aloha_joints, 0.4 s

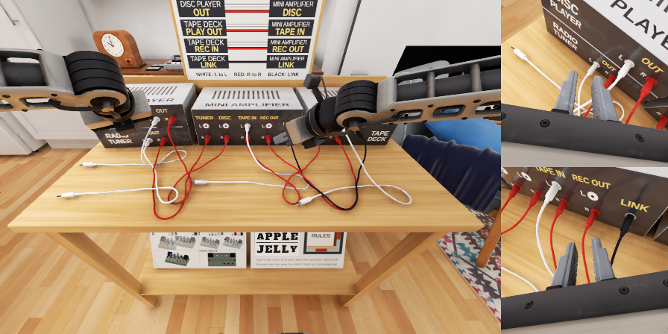R joints 118 41 -124 110 -112 30 51, 544 -93 80, 60 42 -68, 57 -82 0, 20. L joints 118 50 -115 111 -123 82 95, 540 293 121, 62 39 -68, 52 -85 0, 20. Torso joints 222. Base. Head -1 41. Camera 124 -1 343, 76 -1 -66, -2 -100 0
[2.056, 0.873, -2.012, 1.944, -2.139, 1.437, 1.662, 0.18, 2.054, 0.717, -2.164, 1.912, -1.950, 0.530, 0.884, 0.18, 0.222, 0.000, 0.000, 0.000, -0.017, 0.715]

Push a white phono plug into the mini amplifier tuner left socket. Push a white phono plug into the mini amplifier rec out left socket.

[2.074, 0.846, -2.049, 1.970, -2.087, 1.618, 1.885, 0.18, 2.027, 0.899, -2.106, 1.913, -1.343, 0.499, -0.019, 0.18, 0.221, 0.000, 0.000, 0.000, -0.014, 0.713]
